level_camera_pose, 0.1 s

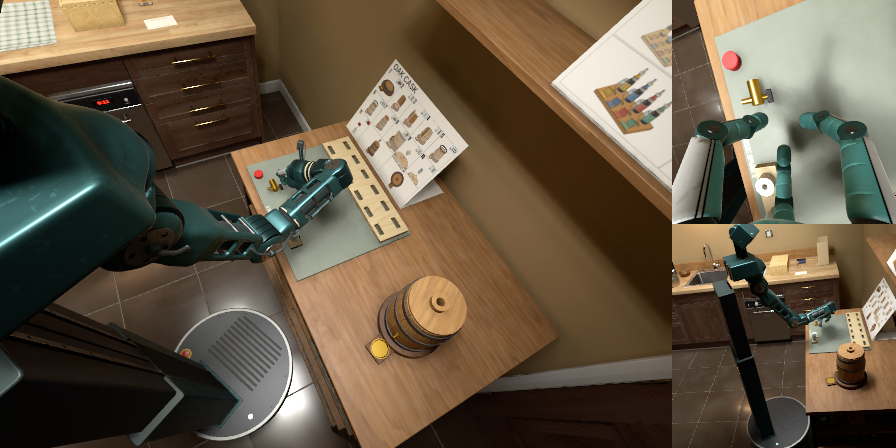R -33 850 610, -23 93 30, 91 32 -28, 44, tips 0 -30 152, 26 15 152, -26 15 152. Base. Camera 925, 10 86 49, 99 -12 0
R492712402477593530591532472044t500500500i500500500m500500500 B500500500

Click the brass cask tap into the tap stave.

R483716409471595513594531483044
